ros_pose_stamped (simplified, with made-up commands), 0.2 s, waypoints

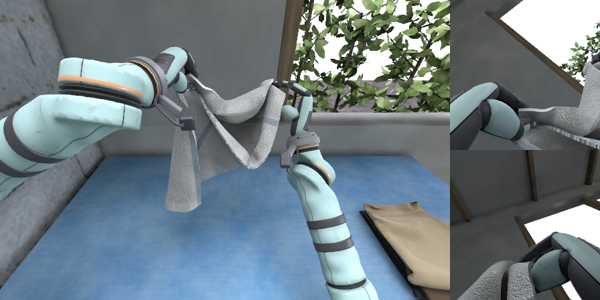R 612 -105 1248, 62 69 38, 20 -60 78, 0, tips 13 32 104, 18 44 104, 3 41 106. L 560 65 1270, 74 -20 -64, -62 17 -77, 0, tips 15 -37 103, 18 -48 105, 6 -48 104. Base. Head 0 26. Camera 155 0 1388, 84 0 -55, 0 -100 0
right_pose: {position: {x: 0.6124, y: -0.1055, z: 1.2482}, orientation: {x: 0.339, y: 0.443, z: 0.827, w: 0.062}}
right_gripper: {position: 0.0000}
right_thumb: {thumb_x: 0.0132, thumb_y: 0.0325, thumb_z: 0.1038}
right_index: {index_x: 0.0176, index_y: 0.0439, index_z: 0.1041}
right_middle: {middle_x: 0.0035, middle_y: 0.0409, middle_z: 0.1060}
left_pose: {position: {x: 0.5597, y: 0.0652, z: 1.2702}, orientation: {x: -0.553, y: 0.719, z: -0.335, w: 0.258}}
left_gripper: {position: 0.0000}
left_thumb: {thumb_x: 0.0149, thumb_y: -0.0374, thumb_z: 0.1025}
left_index: {index_x: 0.0181, index_y: -0.0477, index_z: 0.1053}
left_middle: {middle_x: 0.0055, middle_y: -0.0481, middle_z: 0.1040}
base: {forward: 0.0000, left: 0.0000, turn_left: 0.000}
head: {pan: 0.002, tilt: 0.449}

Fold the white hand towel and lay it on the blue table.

right_pose: {position: {x: 0.6086, y: -0.1043, z: 1.2613}, orientation: {x: 0.370, y: 0.468, z: 0.797, w: 0.096}}
right_thumb: {thumb_x: 0.0188, thumb_y: 0.0705, thumb_z: 0.0790}
right_index: {index_x: 0.0156, index_y: 0.0203, index_z: 0.0892}
right_middle: {middle_x: 0.0048, middle_y: 0.0247, middle_z: 0.0958}
left_pose: {position: {x: 0.5610, y: 0.0712, z: 1.2546}, orientation: {x: -0.540, y: 0.728, z: -0.339, w: 0.251}}
left_thumb: {thumb_x: 0.0190, thumb_y: -0.0711, thumb_z: 0.0793}
left_index: {index_x: 0.0159, index_y: -0.0205, index_z: 0.0892}
left_middle: {middle_x: 0.0045, middle_y: -0.0371, middle_z: 0.0980}
base: {forward: 0.0003, left: 0.0001, turn_left: 0.000}
